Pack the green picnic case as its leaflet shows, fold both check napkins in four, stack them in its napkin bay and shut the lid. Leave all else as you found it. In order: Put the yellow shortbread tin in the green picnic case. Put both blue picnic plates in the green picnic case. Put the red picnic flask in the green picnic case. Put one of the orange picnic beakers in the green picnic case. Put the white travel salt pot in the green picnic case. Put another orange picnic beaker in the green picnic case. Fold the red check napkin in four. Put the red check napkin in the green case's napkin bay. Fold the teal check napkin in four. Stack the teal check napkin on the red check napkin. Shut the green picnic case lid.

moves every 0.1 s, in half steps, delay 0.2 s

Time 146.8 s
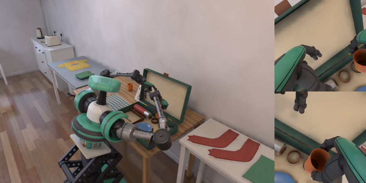C528 R541701549489599513576500565052t514513624i523580625m506579625r490543556l478542551e534680442 L525684579513598485415503448080t515501624i524405625m506406625r490460566l479461560e433660621

R485500538e511490537 L438488592501480502500
Re503498512 L439490594499480503500
L439492594501480502500
L442494595501482502500
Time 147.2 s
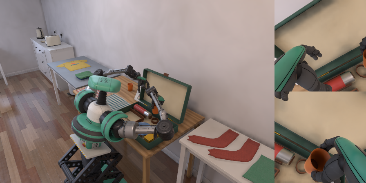C528 R536701561489599513576500564052t514513624i523580625m506579625r490543556l478542551e539676457 L511681598514598487423503437080t515501624i524405625m506406625r490460566l479461560e417662628

L445498598501482502500e430516512
L446502600499480503500
L449504601500480500500
L451506600500480500500
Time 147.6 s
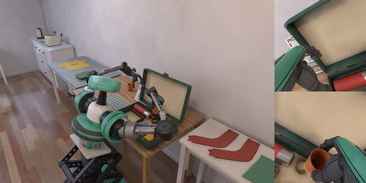C528 R536701561489599513576500564052t514513624i523580625m506579625r490543556l478542551e539676457 L500680616515598488430502428080t515501624i524405625m506406625r490460566l479461560e402666632

L453510601501480502500
L455512600501480502500e457516499
R500498500 L459516602501482502500e461512497
L461518603500482500500
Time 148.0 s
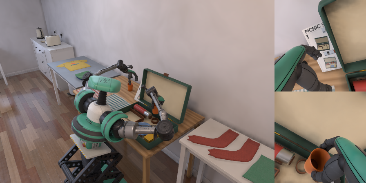C528 R536701561489599513576500564052t514513624i523580625m506579625r490543556l478542551e539676457 L490681637516598490442501419080t515501624i524405625m506406625r490460566l479461560e391671633

L463522603500480500500
L466524603500480500500
L471528605500480500500
L478532604501480502500
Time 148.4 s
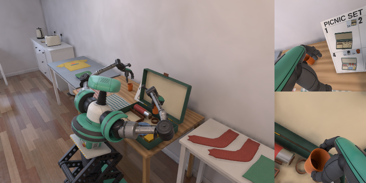C528 R536701561489599513576500564052t514513624i523580625m506579625r490543556l478542551e539676457 L480686661517598492455501411080t515501624i524405625m506406625r490460566l479461560e384674632

L481538603503480501500
L486540603502480499500e516504506
L492542602502480499500e521502503
L500546600500480500500
